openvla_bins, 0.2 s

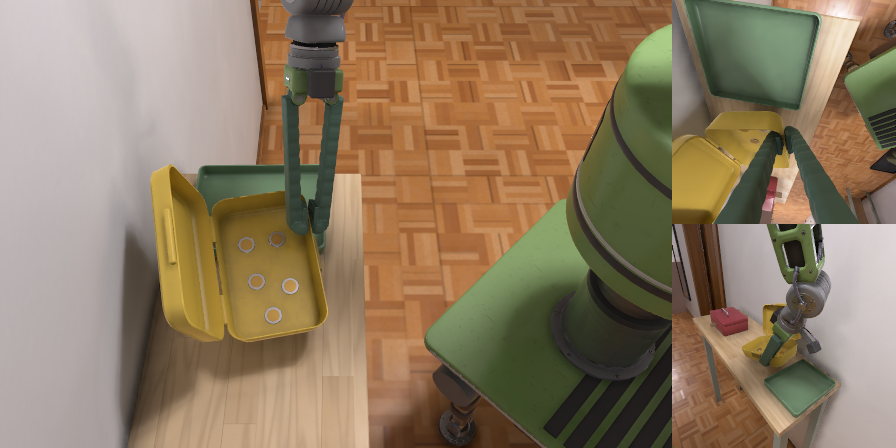R -41 -8 905, -5 92 40, 95 -8 31, 2. Camera 1630, 0 -60 -80

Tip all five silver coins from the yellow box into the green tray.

131 94 137 146 131 135 0
